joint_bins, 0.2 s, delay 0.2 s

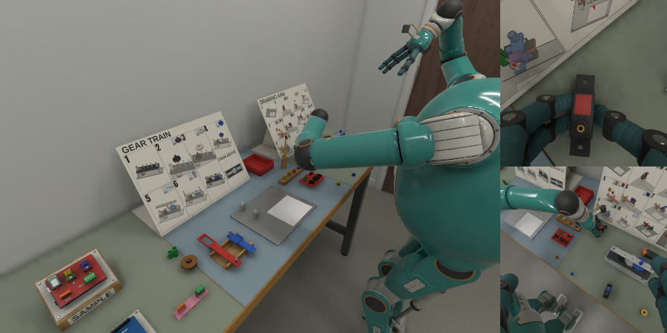R joints 65 91 13 136 -56 90 -48, 286 -199 407, 45 44 -78, 61 -79 -9, 126, tips 0 -75 146, 12 74 147, -12 74 147. L joints 76 26 -62 88 -128 75 -60, 536 -50 29, 34 -24 -91, -67 -74 -6, 14, tips 0 15 145, 12 -16 146, -12 -16 146. Torso joints 467. Base. Camera 31 897 589, 57 -64 -51, -76 -65 -2

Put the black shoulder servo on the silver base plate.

128 128 127 128 128 128 128 255 128 128 128 128 128 128 128 128 128 123 143 136 153 128 142 141 0 128 128 128 128 128 128 128 128 128 128 128 128 128
